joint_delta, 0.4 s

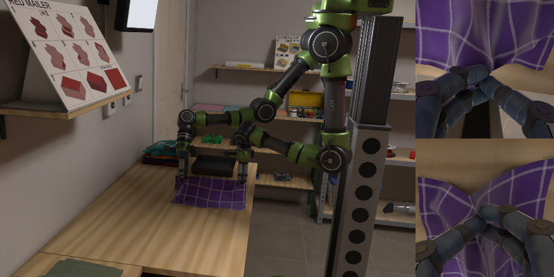R joints -22 31 58 39 -79 102, 604 59 91, 0 0 -100, 10 -99 0, 0, tips 0 -8 145, 12 4 146, -12 3 146. L joints -22 -15 116 35 -81 119, 350 45 91, 0 0 -100, 10 -99 0, 0, tips 0 4 145, 12 -6 147, -12 -1 145. Torso joints 698. Base. Camera 248 1551 678, 16 -95 -27, -98 -18 4

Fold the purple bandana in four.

R496513545492463548500t500522488i500484492m500484492 L525515553505426515500t500479487i500519491m500513493
